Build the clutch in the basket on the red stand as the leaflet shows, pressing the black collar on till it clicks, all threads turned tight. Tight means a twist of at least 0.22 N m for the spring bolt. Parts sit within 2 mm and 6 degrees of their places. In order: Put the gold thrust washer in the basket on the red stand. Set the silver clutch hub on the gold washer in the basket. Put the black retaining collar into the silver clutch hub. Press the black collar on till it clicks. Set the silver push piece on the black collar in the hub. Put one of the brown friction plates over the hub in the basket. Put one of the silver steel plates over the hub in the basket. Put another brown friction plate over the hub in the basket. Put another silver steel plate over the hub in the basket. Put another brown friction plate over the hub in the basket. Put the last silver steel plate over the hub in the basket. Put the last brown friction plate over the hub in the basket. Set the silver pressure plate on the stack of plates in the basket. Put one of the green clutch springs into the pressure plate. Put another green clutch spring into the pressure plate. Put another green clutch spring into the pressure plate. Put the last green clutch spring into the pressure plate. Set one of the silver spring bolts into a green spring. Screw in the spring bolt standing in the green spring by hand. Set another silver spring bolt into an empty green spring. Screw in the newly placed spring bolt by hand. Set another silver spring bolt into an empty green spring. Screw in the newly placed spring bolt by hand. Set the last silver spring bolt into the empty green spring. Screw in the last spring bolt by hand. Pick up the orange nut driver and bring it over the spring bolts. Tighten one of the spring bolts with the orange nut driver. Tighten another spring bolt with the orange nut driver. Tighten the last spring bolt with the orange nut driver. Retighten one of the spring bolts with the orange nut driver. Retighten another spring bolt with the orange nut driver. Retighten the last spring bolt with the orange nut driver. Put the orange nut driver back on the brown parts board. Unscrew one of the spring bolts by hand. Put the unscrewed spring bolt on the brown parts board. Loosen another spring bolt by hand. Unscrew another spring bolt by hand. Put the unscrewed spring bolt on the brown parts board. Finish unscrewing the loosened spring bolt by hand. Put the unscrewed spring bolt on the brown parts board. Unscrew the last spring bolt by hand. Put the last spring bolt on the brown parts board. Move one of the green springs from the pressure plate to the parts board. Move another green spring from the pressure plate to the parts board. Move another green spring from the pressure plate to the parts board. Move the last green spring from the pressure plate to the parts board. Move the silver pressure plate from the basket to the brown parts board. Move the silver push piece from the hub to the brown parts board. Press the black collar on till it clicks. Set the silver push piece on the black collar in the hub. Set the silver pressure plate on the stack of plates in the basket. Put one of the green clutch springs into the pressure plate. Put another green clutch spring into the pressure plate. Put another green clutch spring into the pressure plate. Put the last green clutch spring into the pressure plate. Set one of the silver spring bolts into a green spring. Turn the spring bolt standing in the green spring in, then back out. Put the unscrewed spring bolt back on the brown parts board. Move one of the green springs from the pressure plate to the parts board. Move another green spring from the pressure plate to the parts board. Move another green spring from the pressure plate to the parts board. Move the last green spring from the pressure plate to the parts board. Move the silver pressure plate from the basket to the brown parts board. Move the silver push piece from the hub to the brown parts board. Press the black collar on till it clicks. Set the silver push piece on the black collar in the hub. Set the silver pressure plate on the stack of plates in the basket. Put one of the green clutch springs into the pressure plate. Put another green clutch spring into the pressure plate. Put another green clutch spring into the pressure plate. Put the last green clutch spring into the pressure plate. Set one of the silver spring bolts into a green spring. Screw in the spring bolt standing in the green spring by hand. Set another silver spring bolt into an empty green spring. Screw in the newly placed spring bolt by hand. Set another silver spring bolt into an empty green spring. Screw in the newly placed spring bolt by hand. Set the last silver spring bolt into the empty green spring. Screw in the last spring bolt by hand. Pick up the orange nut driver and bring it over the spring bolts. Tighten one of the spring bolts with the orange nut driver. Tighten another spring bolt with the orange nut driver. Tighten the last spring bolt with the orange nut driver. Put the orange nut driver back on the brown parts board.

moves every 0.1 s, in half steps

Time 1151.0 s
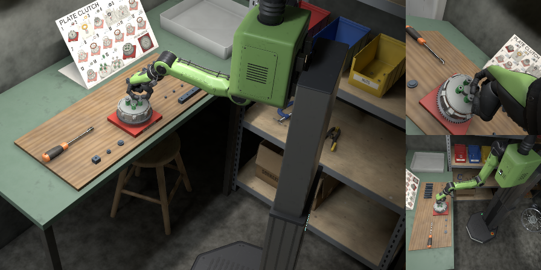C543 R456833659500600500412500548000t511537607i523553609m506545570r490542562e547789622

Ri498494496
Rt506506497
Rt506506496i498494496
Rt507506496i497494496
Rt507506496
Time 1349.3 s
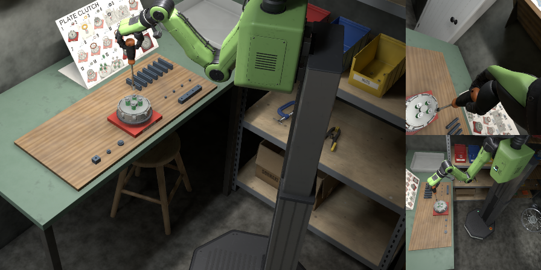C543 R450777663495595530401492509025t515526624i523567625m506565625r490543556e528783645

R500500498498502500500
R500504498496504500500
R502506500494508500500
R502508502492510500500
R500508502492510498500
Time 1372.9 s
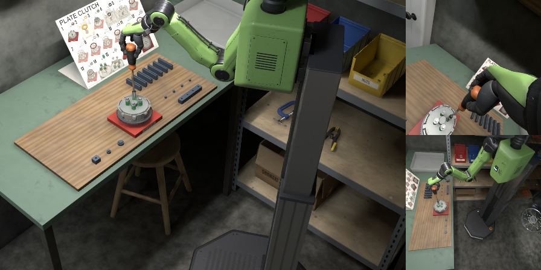C543 R450784663491600499416493554024t514527624i524566625m507568624r490543556e532784647

R500502500494508504500
R502502502492512504500
R502502504492514506500t513533487i497484494
R502502502490516507500
R502502502490516507500
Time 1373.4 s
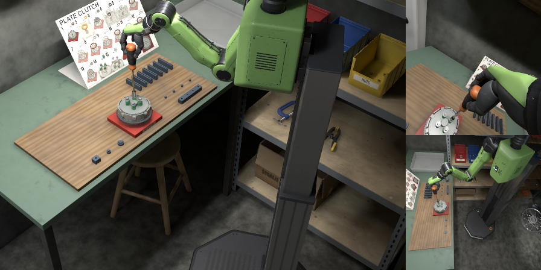C543 R451784663487599494421493561024t515527624i524566625m507568624r490543556e534784648

R502502502490516507500
R500502502490514509500
R500502502492512508500
R500502502492510506500
hold
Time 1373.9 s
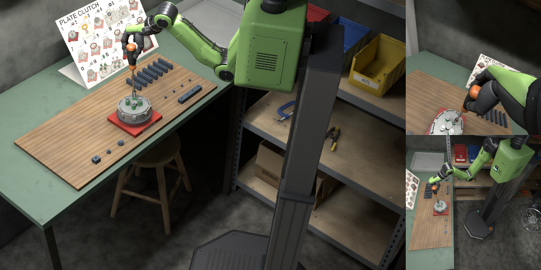C543 R451784663480597490428493569024t514527624i524566625m507568624r490543556e536785648

R500502502
R500502502498504500500
hold
hold
Rt514533486
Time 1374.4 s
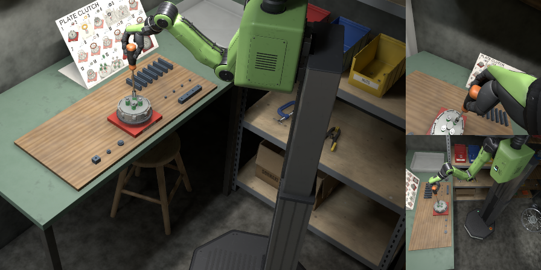C543 R451784663480597489429493570024t515527624i524566625m507568624r490543556e536785648

hold
hold
hold
hold
R500502502496506502500
R500502502494508506500
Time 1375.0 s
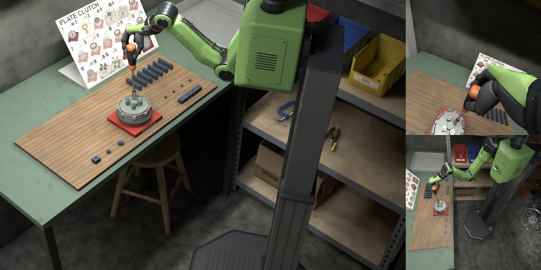C543 R451784663479597488430493571024t516527624i524566625m507568624r490543556e536785648

R502502502492512508500
R502502504490514509500
R502502504491514511500
R502502504491514511500i496483494
R502502504491514511500
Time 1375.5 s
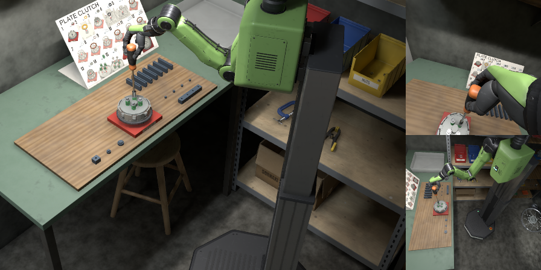C543 R451784663470594484437493577025t515527624i524566625m507568625r490543556e540785649

R502502504491514511500
R502502504491514511500
R502502504492512508500
hold
Rt517533486m499482494
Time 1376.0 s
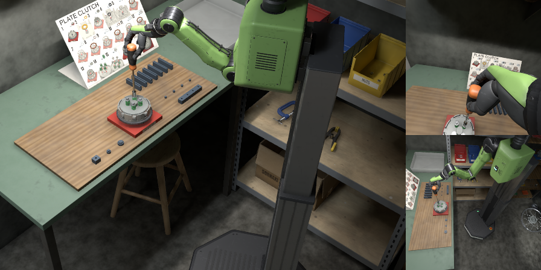C543 R451784663464591482442493581025t513528624i523566625m507569625r490543556e542786649

R500502506498504502500
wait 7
Rt515526491i498486495m499486497
Rt513521494i498489496m499489498
Rt511517495i498491497m499490498
Rt510514496i498493497m499491497
Rt509512497i498494498m499492498
Rt508511498i499495498
Rt507510498m499493498
